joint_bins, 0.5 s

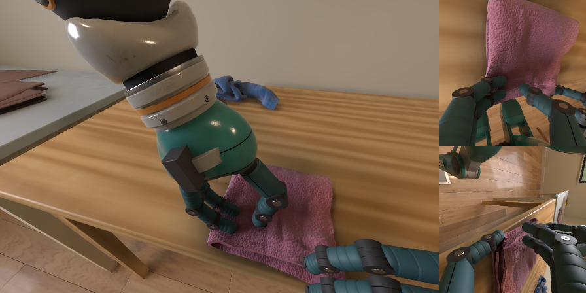R joints 83 71 -122 135 110 8 -62, 245 -75 30, 2 82 -58, -1 58 82, 27, tips 0 -22 145, 12 22 147, -12 22 147. L joints 101 49 -108 132 -117 38 23, 290 16 41, -1 -40 -92, 0 -92 40, 19, tips 0 19 145, 12 -18 146, -12 -18 146. Torso joints 469. Base. Head 14 39. Camera 190 21 230, 75 19 -63, 25 -97 0

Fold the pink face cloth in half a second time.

139 121 123 128 139 132 126 65 128 127 129 128 128 128 128 128 128 128 128 128 128 128 128 128 40 128 128 128 128 128 128 128 128 128 128 128 128 128 128 128
